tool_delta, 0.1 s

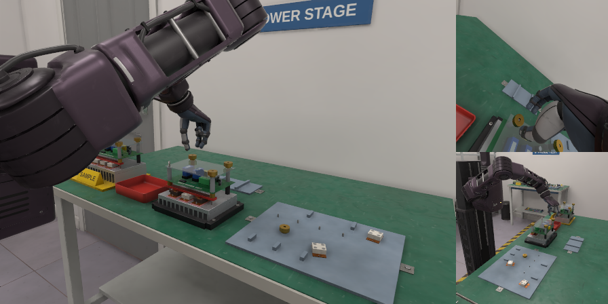R -87 172 765, 0 100 0, 66 0 75, 29, tips 12 18 104, 20 60 105, 6 61 105, -8 34 55, -18 32 50. Base. Camera 324, 1 24 97, 100 -2 0

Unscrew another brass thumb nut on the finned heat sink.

R501501508500500500500t500500500i500500500m500500500r500500500l500500500 B500500500
